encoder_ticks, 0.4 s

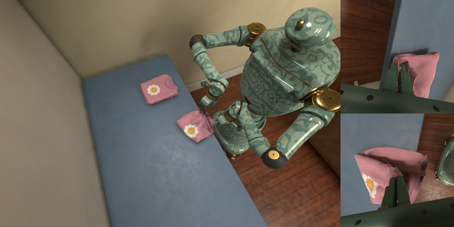R joints 96 23 -95 114 101 -103 14, 460 -48 117, 26 1 -97, -91 -34 -25, 4. L joints 84 25 -108 125 65 -109 54, 434 74 37, 56 1 -83, 83 0 56, 5. Torso joints 271. Base. Camera 810 319 971, -16 -43 -89, -92 38 -2
3144,2308,963,3340,3194,879,2211,4,3000,2336,821,3472,2793,806,2658,5,271,0,0,2048

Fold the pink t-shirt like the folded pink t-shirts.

3107,2366,904,3456,3051,880,2419,6,3000,2335,821,3472,2792,804,2659,0,271,0,0,2048
